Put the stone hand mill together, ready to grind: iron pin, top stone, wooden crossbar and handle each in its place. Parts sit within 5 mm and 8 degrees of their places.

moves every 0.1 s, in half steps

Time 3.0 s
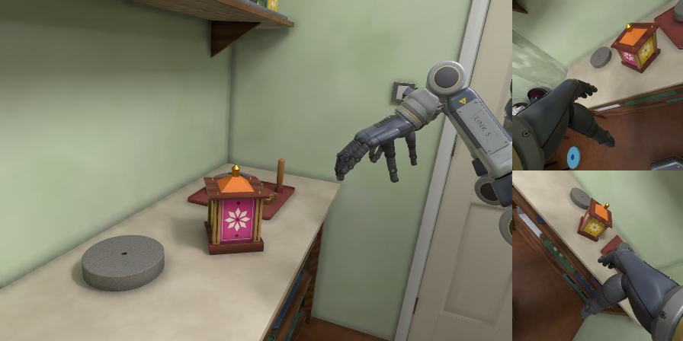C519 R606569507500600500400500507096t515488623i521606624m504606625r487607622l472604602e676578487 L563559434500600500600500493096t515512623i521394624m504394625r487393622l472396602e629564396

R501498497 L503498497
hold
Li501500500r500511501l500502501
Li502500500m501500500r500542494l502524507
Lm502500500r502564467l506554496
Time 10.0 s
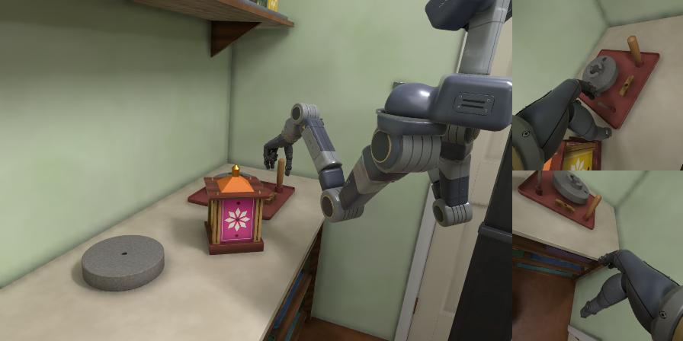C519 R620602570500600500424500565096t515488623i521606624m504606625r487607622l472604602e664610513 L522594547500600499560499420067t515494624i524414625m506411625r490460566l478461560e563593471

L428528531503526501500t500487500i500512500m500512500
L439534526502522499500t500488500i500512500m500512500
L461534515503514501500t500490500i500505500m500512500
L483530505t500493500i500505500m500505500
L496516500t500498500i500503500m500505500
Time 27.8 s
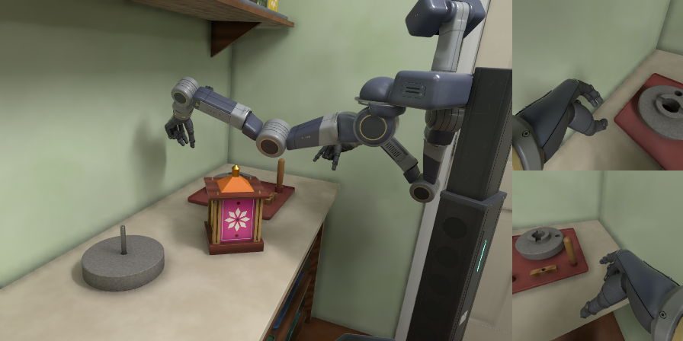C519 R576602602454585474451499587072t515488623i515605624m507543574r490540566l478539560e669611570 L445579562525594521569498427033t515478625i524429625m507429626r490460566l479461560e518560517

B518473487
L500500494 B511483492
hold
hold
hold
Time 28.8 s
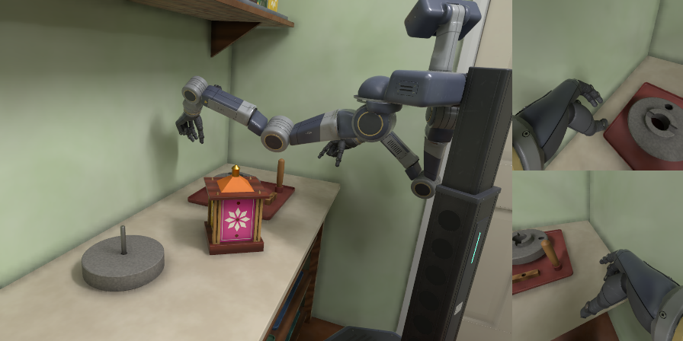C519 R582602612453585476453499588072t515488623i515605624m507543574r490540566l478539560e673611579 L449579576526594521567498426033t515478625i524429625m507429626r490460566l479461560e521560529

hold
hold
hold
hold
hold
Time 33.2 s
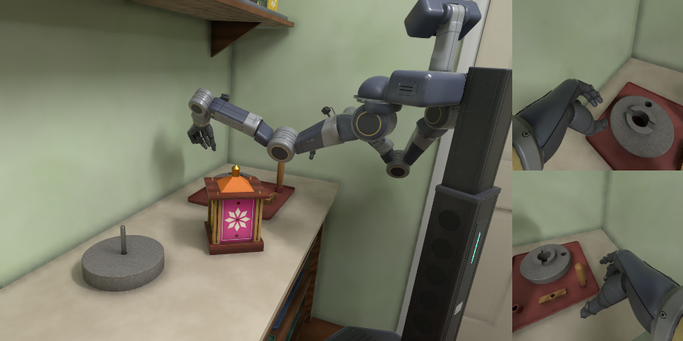C519 R550593603451583475454500589072t515488623i515605624m507543574r490540566l478539560e653599602 L461587580536590524560498420033t515478625i524429625m507429626r490460566l479461560e526569532

R408490479498500505500e427466516 L536532516508512488500
R406496479498502505500e430468508 L534532515508512488500
R407502483498502505500e432468501 L533536513508512488500
R408506485498500505500e435468493 L533536513509510490500
R408512489498502505500e437470488 L531536513509510490500
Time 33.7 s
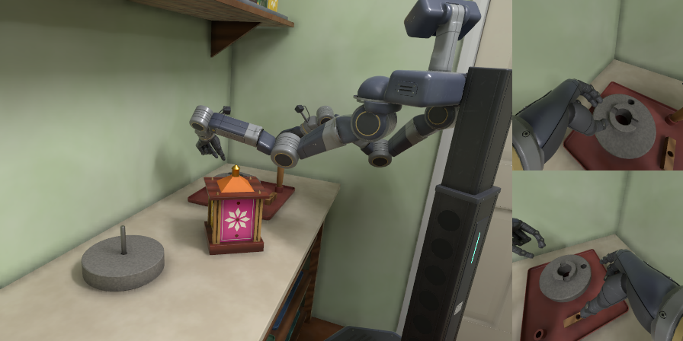C519 R523593597448581473455501589072t515488623i515605624m507543574r490540566l478539560e632589604 L470597585548584527550499414033t515478625i524429625m507429626r490460566l479461560e530574532

R409520493500502504500e440470483 L529536514507510491500
R413532498500502504500e447472480 L527538513505508491500
R420544504 L522536511506506493500
R435552509499500503500 L516530507503504497500
R452554510 L510524503502502499500
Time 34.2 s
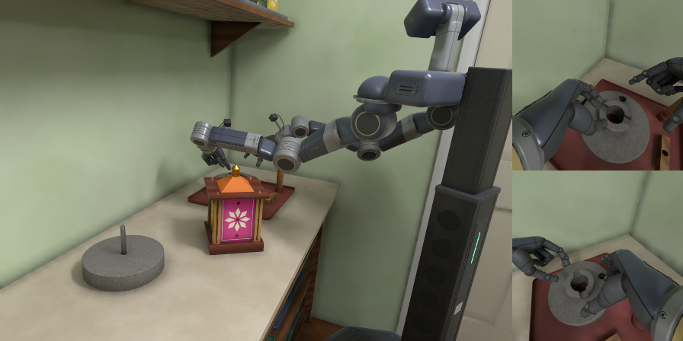C519 R500604597446579472455501590072t515488623i515605624m507543574r490540566l478539560e618581598 L476607587555579527545500410033t515478625i524429625m507429626r490460566l479461560e531577532

R473544508 L507516502
R491530506 L506510500500500500500
R501516504501502502500 L504504500
hold
hold
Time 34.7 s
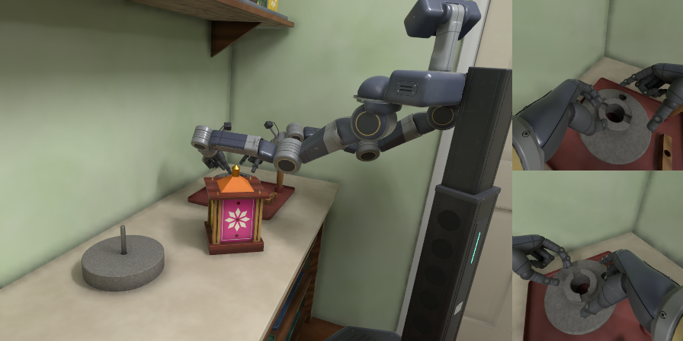C519 R497609598445579473456500590072t515488623i515605624m507543574r490540566l478539560e615581595 L476610588555579527544500410033t515478625i524429625m507429626r490460566l479461560e532578531

L504498499
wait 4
Lt500504501i499494502m499504497
Lt500515501i497482502m498518484
Lt500526500i495475500m499526466
Lt500529498i493476498m501522459
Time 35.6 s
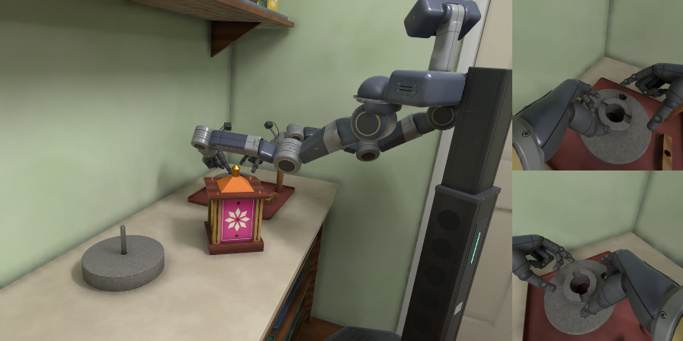C519 R497610598445579473456500590072t515488623i515605624m507543574r490540566l478539560e615581595 L476610588555579527544500410051t515496626i520408627m505452601r490460566l479461560e532578531

Lt500522497i494482496m501508469
Lm501500483
Lm500500492
hold
hold
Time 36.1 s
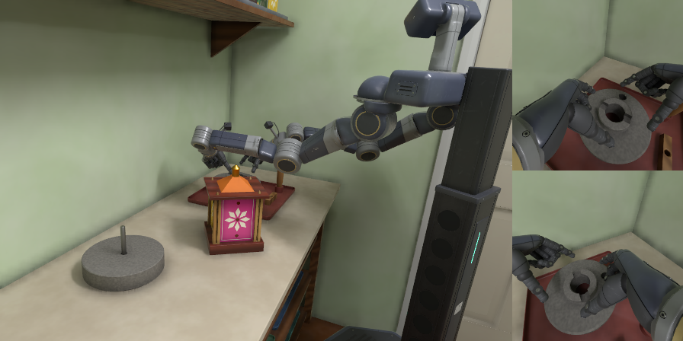C519 R497610598445579473456500590072t515488623i515605624m507543574r490540566l478539560e615581595 L476610588555579527544500410072t515512623i515395624m506457575r490460566l479461560e532578531

Lm500500499
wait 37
R491516493t500503501i500497501 L515514505t500497501i500502501
R480532488 L528528510
R478534487i500498501 L530534512
R480530488 L526532511
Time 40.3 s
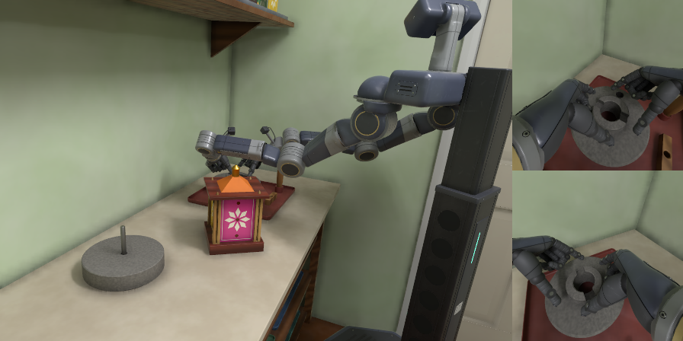C519 R494614596445579473456500590068t515490624i515603624m507543574r490540566l478539560e612580592 L479614589555579527544500410069t515510624i515396624m506456574r490460566l479461560e536582532

R483526490 L525528509i500501500
R487522490 L520522507
R493512494 L513512506
L507502502
R504500499500498500500 L504500500499502498500
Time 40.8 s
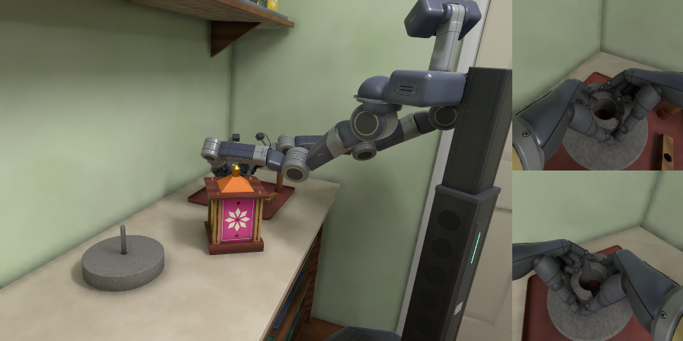C519 R489620594445579473456500590067t515491624i515603625m507543574r490540566l478539560e609579588 L484620591555579528545500410068t515510624i515397624m506456574r490460566l479461560e539585532

Rt500504501i500496501 Lt500495501i500507501
R502500499500500500500i500495501 L504500499500500500500t500494501i500509501
Rt500505500i500495500
Rt500504500i500495500 Lt500496500i500501500
Ri500496500
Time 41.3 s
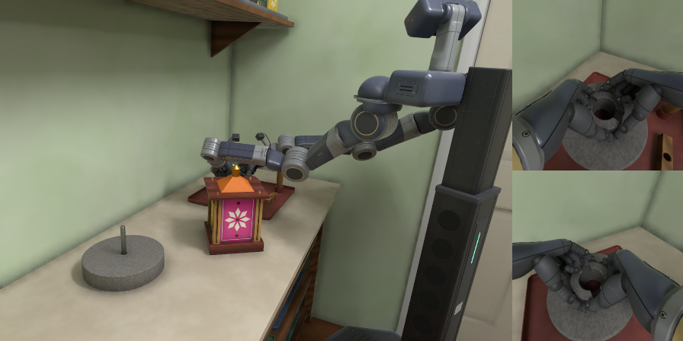C519 R489620594445579473456500590058t515497625i515597625m507543573r490540566l478539560e609579588 L484620591555579527544500410058t515503625i515404625m506456574r490460566l479461560e539585532

Rt500504500i500499500 Lt500497499
Lt500497499
Rt500504500 Lt500496500
Rt500509501i500487501m500501500r500500499l500500499 Lt500494501i500509501r500500499
Rt500522501i501474501m500500497r500500497l501500497 Lt501482501i501522501m500500497r500500497l500500498
Rt501533499i502464499 Lt502470499i502534499
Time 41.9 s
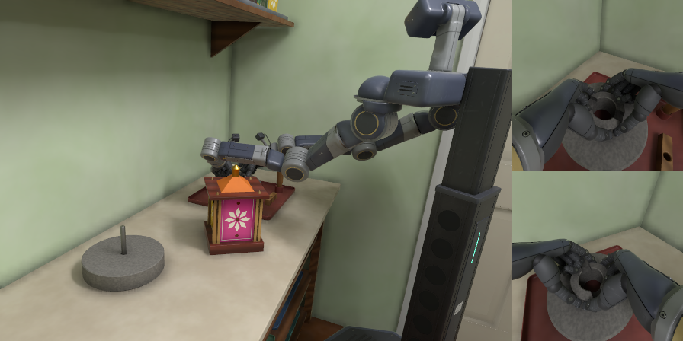C519 R489620594445579473456500590054t515500625i515594625m507543572r490540564l479539558e609579588 L484620591555579527544500410054t515500624i515405625m506456573r490460565l479461559e539585532

Rm500500497r500500497 Lt502466498i502535498m500500497r500500497l501500497
R504498499t501535498i502467498m500500497r500500497l501500498 L504498500t502464497i502535497m500500497r500500497
R502494495499500503500t502535498m500500497l501500498 L507494502502500499500i502535498m500500497r500500497l501499498
R500488494500498504500m500500497r500500497l500500498 L509490501m500500497r500500497l500500498
R498480490500498506500t503534498m500500497r500500497l500500498 L510484503504502499500m500500497r500500497l500500498
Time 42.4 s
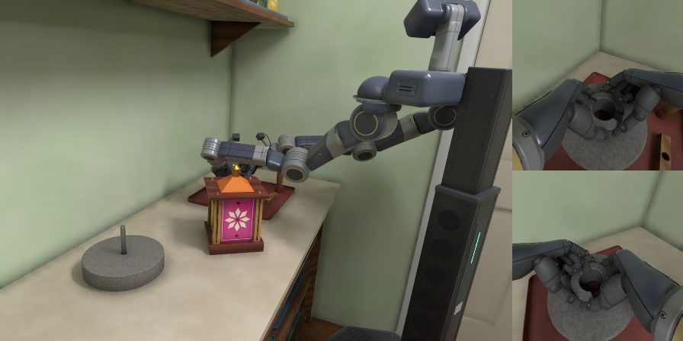C519 R489620594444578473455500590053t513500625i513593626m507543567r490540560l479539555e609579588 L484620591556578527544500410053t513499624i513406625m506456568r490460561l479460555e539585532

R497470488500498506500 L510478504
R498462490m500500497r500501497l500501498 L510470503m500500497r500499497l500499498
R500454489500496506500 L510462503
R501446491e496484510 L507454502t507465497i506535498m500500497l500499498
R501444491t508534498i506466498m500501498r499501499l500501498e494480511 L507452502
